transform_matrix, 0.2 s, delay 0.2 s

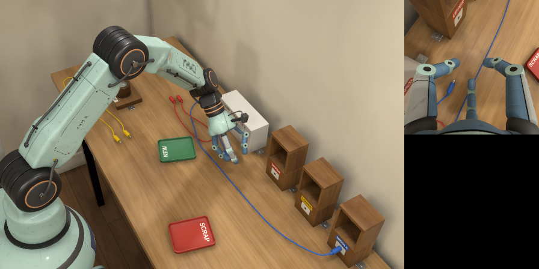R 558 -28 73, 13 -57 -81, -99 -7 -11, 49, tips 0 -33 146, 29 16 147, -28 16 147. Base. Camera -18 -844 1155, 35 62 -71, 87 -49 -1
matrix: -0.004 -0.991 0.135 0.558 -0.816 -0.075 -0.573 -0.028 0.578 -0.112 -0.808 0.073; gripper: 0.049; thumb: 0.000 -0.033 0.146; index: 0.029 0.016 0.147; middle: -0.028 0.016 0.147
base: 0.000 0.000 0.000

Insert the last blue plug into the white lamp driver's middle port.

matrix: -0.195 -0.981 -0.006 0.555 -0.831 0.168 -0.530 0.034 0.521 -0.098 -0.848 0.060; gripper: 0.050; thumb: 0.000 -0.032 0.147; middle: -0.028 0.016 0.146
